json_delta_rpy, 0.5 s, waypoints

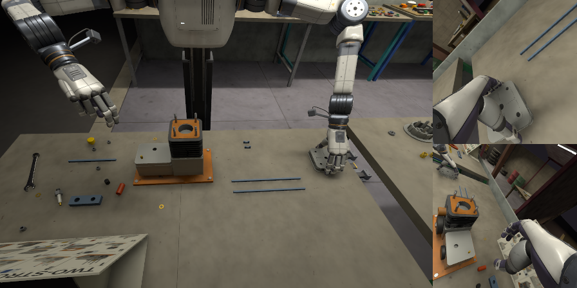R 543 -257 271, 12 12 -99, 70 69 17, 51, tips 15 13 125, 24 80 126, 6 80 126, -10 40 66, -21 40 60. L 520 479 16, -3 1 -100, -100 9 3, 96, tips 15 19 120, 21 -107 124, 4 -99 125, -12 -99 122, -28 -101 104. Base. Camera 992 -19 626, -69 10 -72, 9 99 5

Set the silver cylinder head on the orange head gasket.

{"right": {"position": {"x": 0.2, "y": 0.2, "z": 0.0}, "thumb": {"thumb_x": 0.1, "thumb_y": -0.1, "thumb_z": 0.0}, "index": {"index_x": 0.0, "index_y": 0.1, "index_z": 0.0}, "middle": {"middle_x": -0.1, "middle_y": 0.5, "middle_z": -0.4}, "ring": {"ring_x": -0.1, "ring_y": 0.0, "ring_z": -0.3}, "little": {"little_x": -0.6, "little_y": 0.1, "little_z": -0.7}}, "left": {"position": {"x": -0.2, "y": 0.1, "z": -1.0}, "rotation": {"roll": 0.0, "pitch": 0.1, "yaw": 0.0}, "grip": 0.90, "thumb": {"thumb_x": -1.4, "thumb_y": -40.8, "thumb_z": 6.8}, "index": {"index_x": -0.1, "index_y": 18.5, "index_z": 4.6}, "middle": {"middle_x": -0.1, "middle_y": 9.7, "middle_z": 0.4}, "ring": {"ring_x": 0.0, "ring_y": 4.7, "ring_z": 0.9}, "little": {"little_x": 0.1, "little_y": 3.1, "little_z": 1.3}}, "base": {"forward": 0.0, "left": 0.1, "turn_left": 0.0}}
